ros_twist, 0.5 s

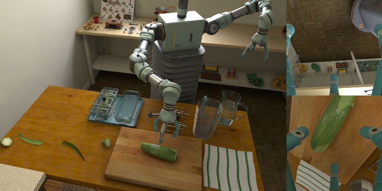R 697 -316 151, 28 -20 -94, -78 52 -35, 100, tips 0 -58 146, 50 29 146, -50 29 146. L 301 429 301, 0 0 -100, 0 -100 0, 142, tips 0 82 147, 71 -41 147, -71 -41 147. Base. Camera 1374 -588 1031, -74 18 -65, 24 97 0

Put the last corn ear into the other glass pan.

right_twist: {linear: {x: 0.046, y: -0.022, z: -0.115}, angular: {x: 0.00, y: 0.00, z: 0.00}}
right_gripper: {position: 0.100}
right_thumb: {thumb_x: 0.000, thumb_y: 0.000, thumb_z: 0.000}
right_index: {index_x: 0.000, index_y: 0.000, index_z: 0.000}
right_middle: {middle_x: 0.000, middle_y: 0.000, middle_z: 0.000}
left_twist: {linear: {x: 0.000, y: 0.000, z: 0.000}, angular: {x: 0.00, y: 0.00, z: 0.00}}
left_gripper: {position: 0.142}
left_thumb: {thumb_x: 0.000, thumb_y: 0.000, thumb_z: 0.000}
left_index: {index_x: 0.000, index_y: 0.000, index_z: 0.000}
left_middle: {middle_x: 0.000, middle_y: 0.000, middle_z: 0.000}
cmd_vel: {linear: {x: 0.000, y: 0.000}, angular: {z: 0.000}}
